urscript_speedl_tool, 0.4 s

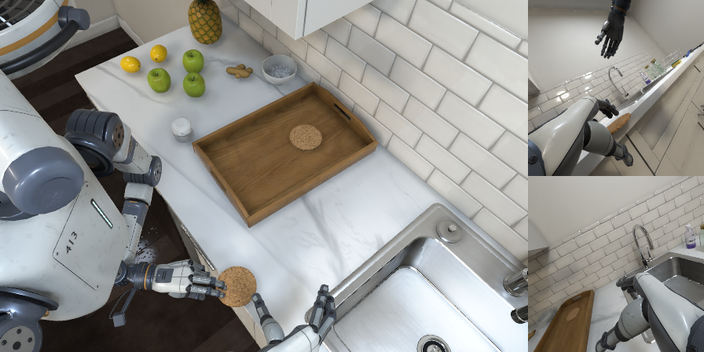R 48 658 179, -1 42 91, 99 -10 6, 96, tips 15 -12 123, 21 106 124, 4 106 125, -13 107 122, -28 104 102. L -128 924 259, 75 66 -6, -66 75 5, 74, tips 15 -2 126, 24 -89 125, 6 -94 125, -10 -40 66, -21 -39 60. Camera 1837, 0 84 54, 100 0 0

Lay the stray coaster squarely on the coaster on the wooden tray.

speedl(in_tool([0.000, 0.000, 0.000, 0.00, 0.00, 0.00]), a=5) # right
rq_move(0) # right
set_thumb([0.000, 0.000, 0.000]) # right
set_index([0.000, 0.000, 0.000]) # right
set_middle([0.000, 0.000, 0.000]) # right
set_ring([0.000, 0.000, 0.000]) # right
set_little([0.000, 0.000, 0.000]) # right
speedl(in_tool([-0.019, -0.035, 0.032, 0.21, 0.00, 0.00]), a=5) # left
rq_move(134) # left
set_thumb([0.000, -0.028, 0.001]) # left
set_index([0.000, 0.047, 0.000]) # left
set_middle([0.000, 0.043, 0.000]) # left
set_ring([0.000, 0.000, 0.000]) # left
set_little([0.000, 0.000, 0.000]) # left
